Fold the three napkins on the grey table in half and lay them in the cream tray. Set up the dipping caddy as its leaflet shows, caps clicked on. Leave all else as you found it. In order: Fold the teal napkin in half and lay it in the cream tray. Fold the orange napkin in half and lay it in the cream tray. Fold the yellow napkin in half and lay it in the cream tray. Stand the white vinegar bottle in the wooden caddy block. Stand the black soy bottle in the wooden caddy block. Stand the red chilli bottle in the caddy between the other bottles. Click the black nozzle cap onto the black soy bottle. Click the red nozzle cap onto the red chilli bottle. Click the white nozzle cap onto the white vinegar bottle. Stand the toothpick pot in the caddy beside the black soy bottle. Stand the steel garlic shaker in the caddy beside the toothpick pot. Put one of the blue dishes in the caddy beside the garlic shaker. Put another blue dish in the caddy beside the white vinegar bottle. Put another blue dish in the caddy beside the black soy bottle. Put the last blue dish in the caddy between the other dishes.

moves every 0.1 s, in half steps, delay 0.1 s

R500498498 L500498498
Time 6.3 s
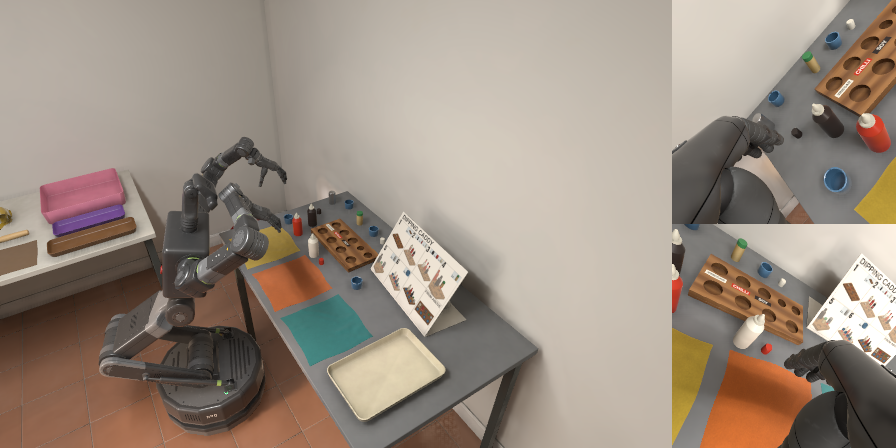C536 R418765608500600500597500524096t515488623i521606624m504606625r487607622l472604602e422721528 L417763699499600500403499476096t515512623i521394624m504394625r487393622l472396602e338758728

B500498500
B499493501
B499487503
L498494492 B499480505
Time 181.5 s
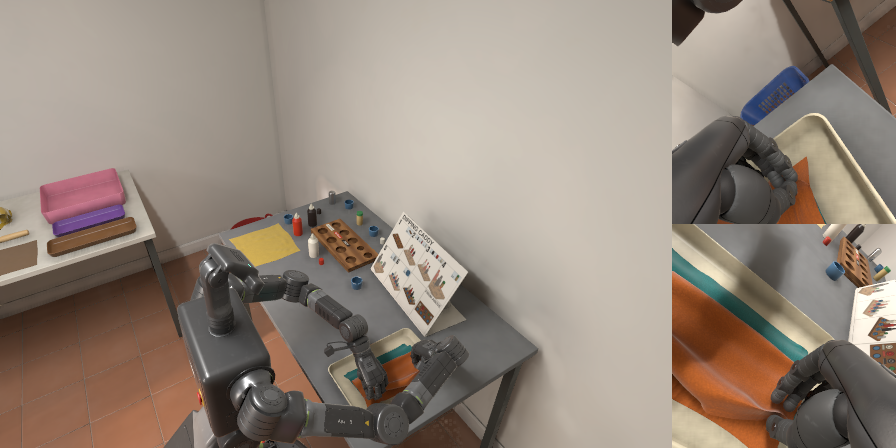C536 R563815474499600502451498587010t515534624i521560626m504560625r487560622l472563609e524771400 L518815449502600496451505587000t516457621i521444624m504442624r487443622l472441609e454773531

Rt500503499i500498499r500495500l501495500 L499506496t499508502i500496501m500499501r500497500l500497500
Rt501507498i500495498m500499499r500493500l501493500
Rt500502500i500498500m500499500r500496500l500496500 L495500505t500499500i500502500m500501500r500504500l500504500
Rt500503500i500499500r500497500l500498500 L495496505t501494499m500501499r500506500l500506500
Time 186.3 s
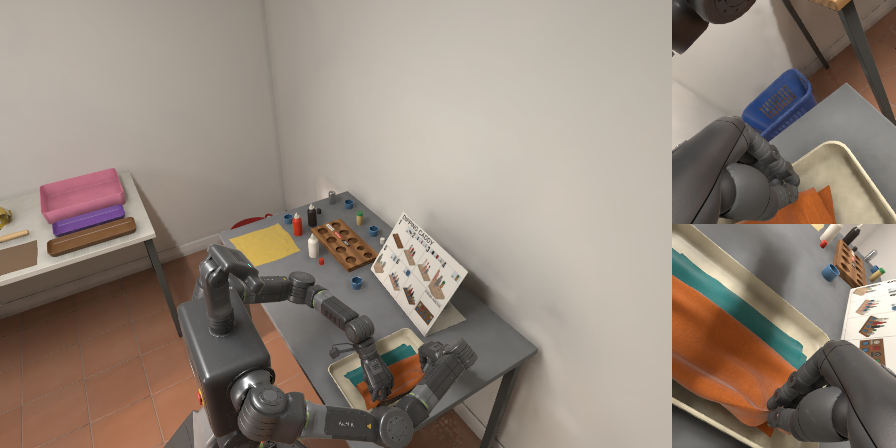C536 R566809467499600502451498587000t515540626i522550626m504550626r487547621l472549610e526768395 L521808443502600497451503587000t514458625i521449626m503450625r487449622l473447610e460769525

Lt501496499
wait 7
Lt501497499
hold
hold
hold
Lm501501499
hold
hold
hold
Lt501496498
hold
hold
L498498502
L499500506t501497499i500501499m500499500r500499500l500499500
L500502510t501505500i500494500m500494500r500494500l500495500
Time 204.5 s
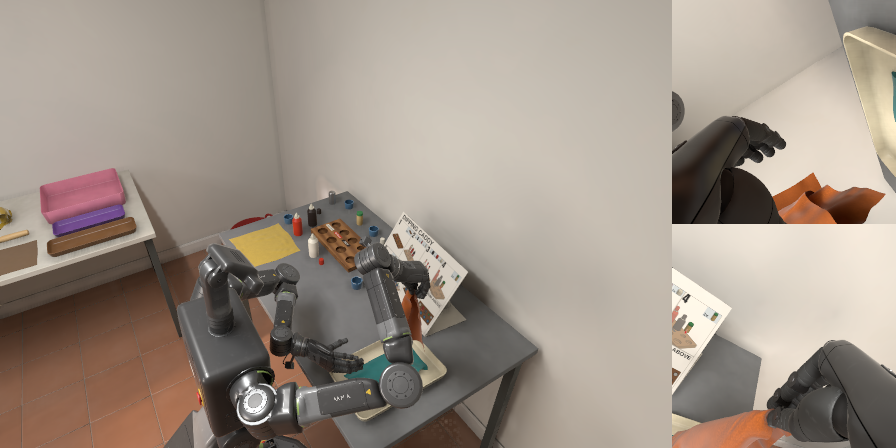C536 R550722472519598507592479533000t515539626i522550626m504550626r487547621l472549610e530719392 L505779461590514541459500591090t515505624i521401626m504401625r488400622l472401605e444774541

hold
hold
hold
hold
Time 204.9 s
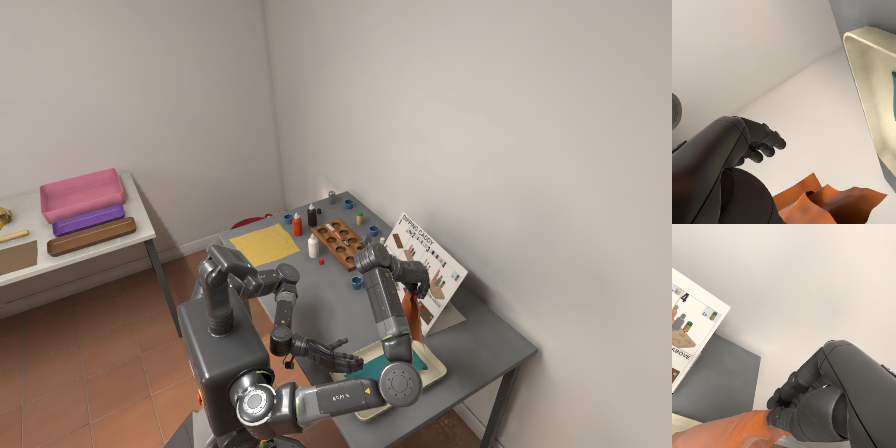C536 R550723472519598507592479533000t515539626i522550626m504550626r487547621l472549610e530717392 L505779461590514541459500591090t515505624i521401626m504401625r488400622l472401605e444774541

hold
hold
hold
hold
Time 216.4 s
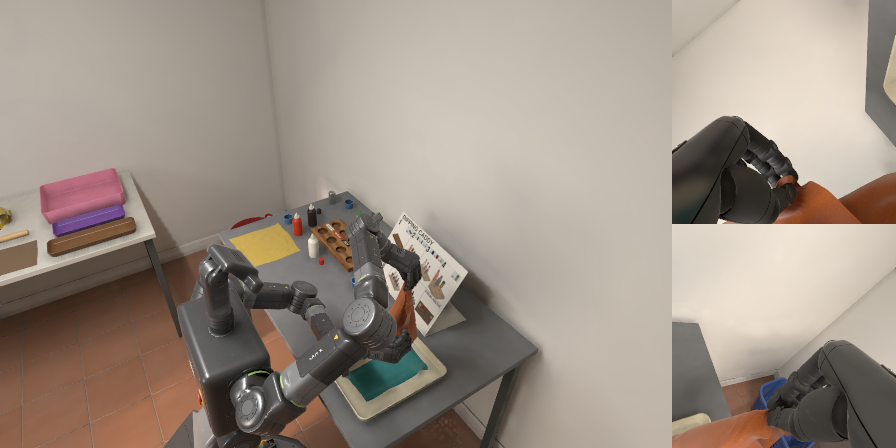C536 R548721479520598494594479471000t515539626i522550626m504550626r487547621l472549610e513688410 L544770467567510573426498568000t513457623i521445626m503446625r487450622l472448609e462774518

R520504487500484500500 L472470510482508520500
R520506487500482500500 L472468510482508522500
R520506487502482500500 L472466512482508522500
R519506486502484500500 L474466514480508523500
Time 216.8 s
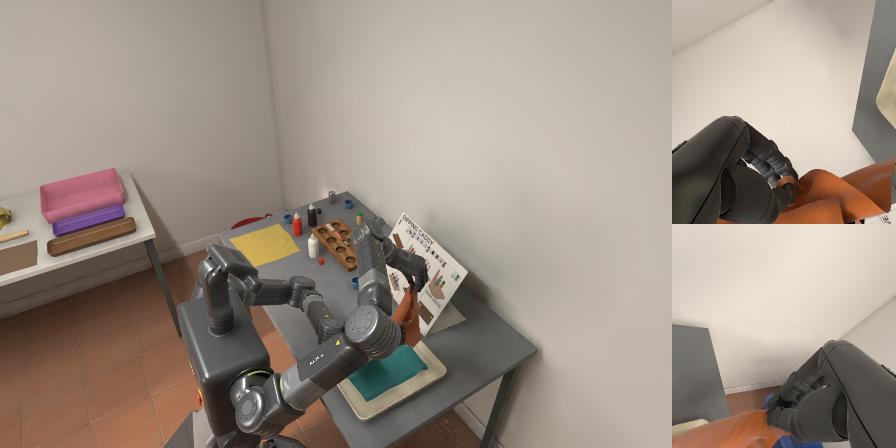C536 R552722476520598496596479482000t515539626i522550626m504550626r487547621l472549610e515688404 L539766469568528567431496572000t513457623i521445626m503446625r487450622l472448609e461771522

R519504486500484498500 L474464514480508523500
R520504487500482498500 L474464514480508523500
R520504487500482500500 L472462514480510523500
R520504487500482500500 L475462516480508523500
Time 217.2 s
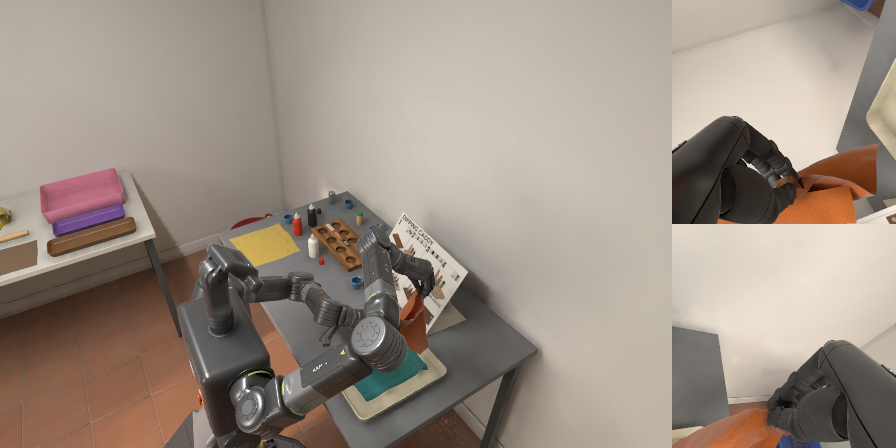C536 R556723474521598498597479493000t515540626i522550626m504550626r487547621l472549610e517690397 L535760471566547559436495576000t513457623i521445626m503446625r487450622l472448609e461768526

R520506487500484500500 L475460516480508523500
R520506487500482500500 L475460518480508523500e501464522
R520504487500484500500 L477458517480508523500e497450533
R520504487500482500500 L477458517480508523500e494440538
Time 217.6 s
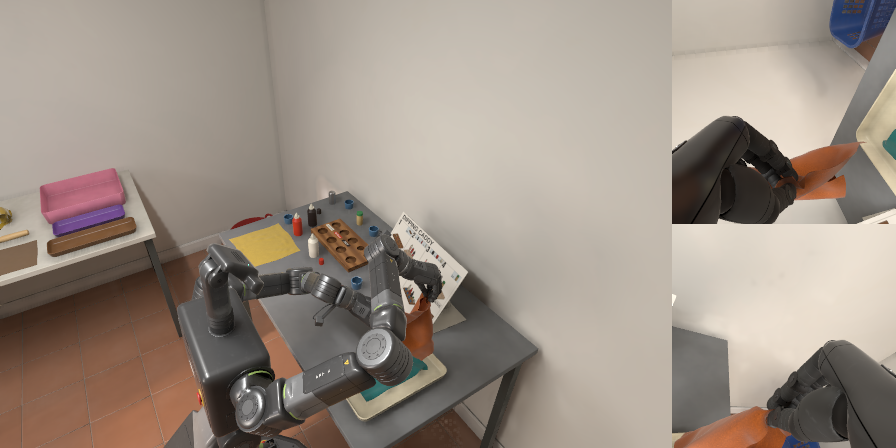C536 R561725471521598501598479506000t515540626i522550626m504550626r487547621l472549610e520694390 L530753474560566546442496581000t513457623i521445626m503446625r487450622l472448609e460760531

R520504487502484500500 L477456517482508522500e491442535
R519506486502484500500 L477456517482510522500e493456524
R516504488500484500500 L481458516482508520500
R514504491500486500500 L483464514483506518500
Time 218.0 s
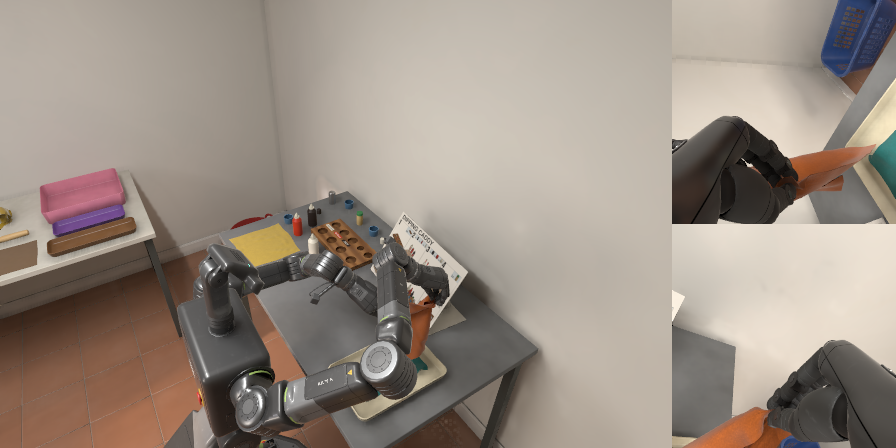C536 R565726469521598504597479515000t515540626i522550626m504550626r487547621l472549610e521696385 L526746477552577536447497585000t513457623i520445626m503446625r487450622l472448609e459752535

R513502493500490500500 L487470513488506513500m501504498
R509500494500492500500 L488476511492504510500
R505498495 L492484508493502508500
R501498496500496500500 L493488506495502505500
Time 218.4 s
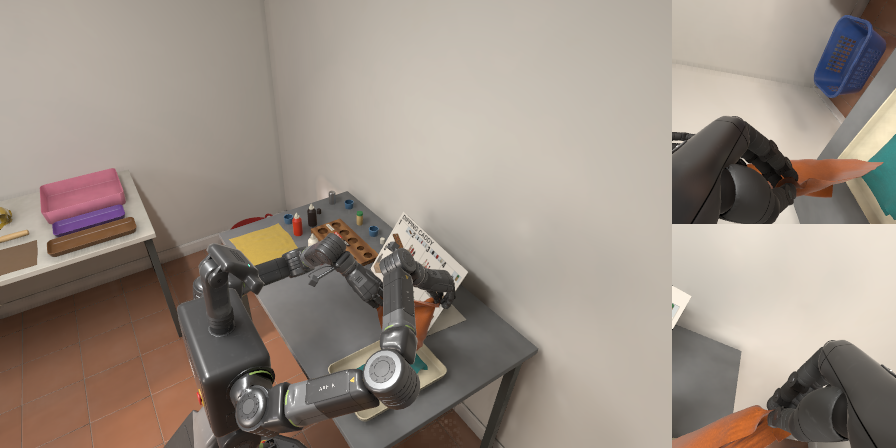C536 R568727467520598505595479523000t515540626i522550626m504550626r487547621l472549610e522698382 L523741479546585527450499587000t513457623i521445626m504446625r487449622l472448609e459749536

R500498498t501514495i498493498m500498498r500503501l500503500
Rt501504498i499503500m500504499r500508501l500506500
Rt500497498i499510501m500508499r500511501l500511500
Rt500495499i500507499m500508500r501508500l500508500
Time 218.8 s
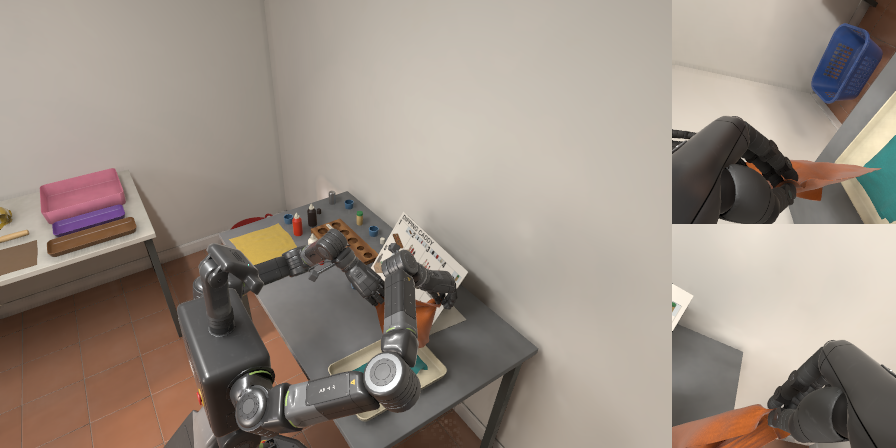C536 R569727467520598505595480524000t515540625i521553626m504552625r487552622l472553610e523698381 L523740479544587524451500587000t513457623i521445626m504446625r487448623l472448609e460749536

Rt500494499i500505499l500506500
Rt500497500i500501499m500502500r500502499
hold
Rt500497500i500502500m500503500r500504500l500503500
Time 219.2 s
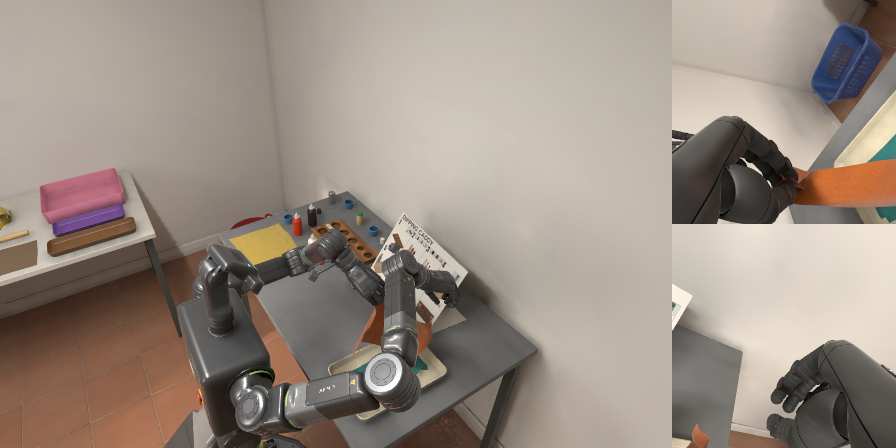C536 R569727467520598505595480524008t515535624i521559625m504558626r488558622l472561610e523698381 L523740479544587524451500587000t513457623i521445626m504446625r487450622l472448609e459749536

Rt500496500i500503500m500504500r500504500l500504500
hold
hold
Rt500497500i500503500m500503500r500503500l500503500
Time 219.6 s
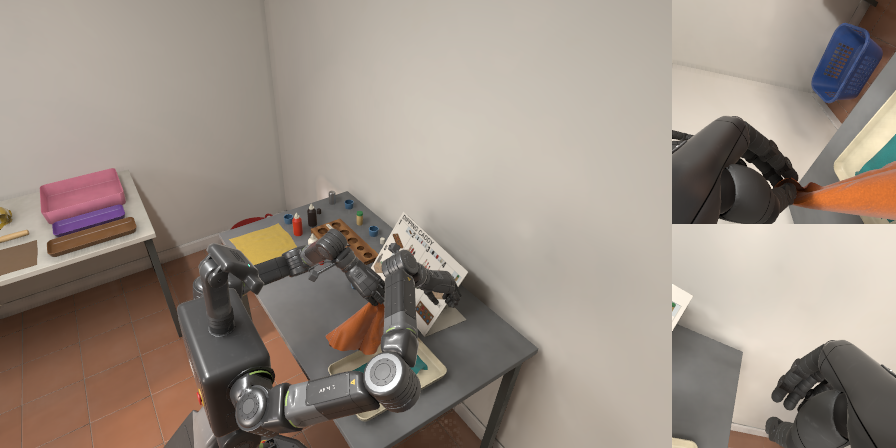C536 R569727467520598505595480524015t515532624i521561625m504562625r488562621l472564610e523698381 L523740479544587524451500587000t513457623i520445626m504446625r487450622l472448609e459749536

Rt500496500i500504500m500504500r500504500l501504500
Ri500504500
hold
Rt500498500i500503500m500503500r500503500l500503500
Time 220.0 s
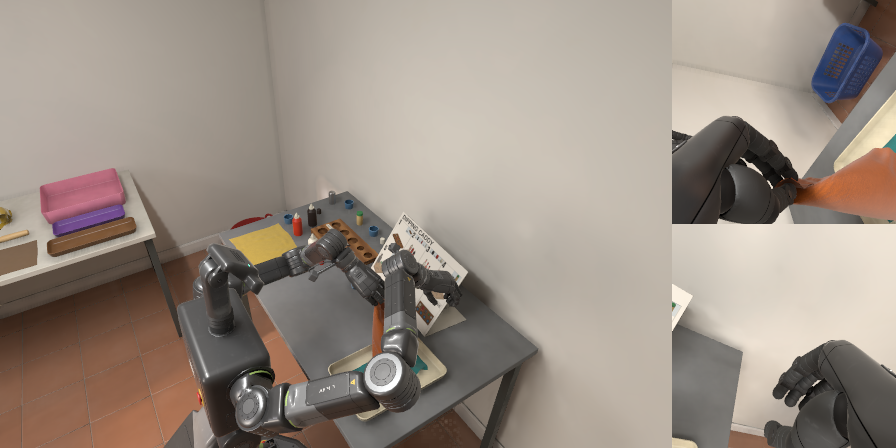C536 R569727467520598505595480524023t515528624i521566625m504566625r487566621l473568610e523698381 L523740479544587524451500587000t513457623i520445626m504446625r487450622l472448609e459749536

Rt500497500i500503500m500503500r500503500l500503500
Rm500503500r500503500
hold
Rt500497500i500503500m500503500r500503500l500503500
